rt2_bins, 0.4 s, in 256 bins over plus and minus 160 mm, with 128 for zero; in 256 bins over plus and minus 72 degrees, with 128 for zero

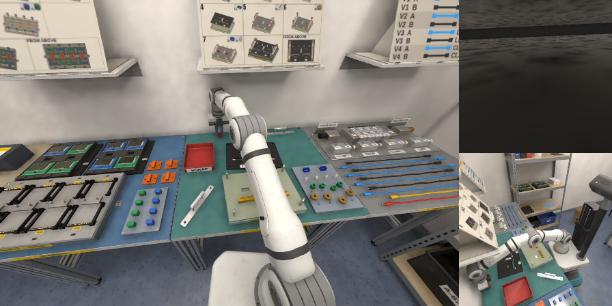R 730 256 23, 0 0 -100, 22 -98 0, 15. Base. Camera 7 155 549, 73 4 -68, 6 -100 0

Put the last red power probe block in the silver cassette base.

0 103 118 146 128 128 132 255 128 128 128
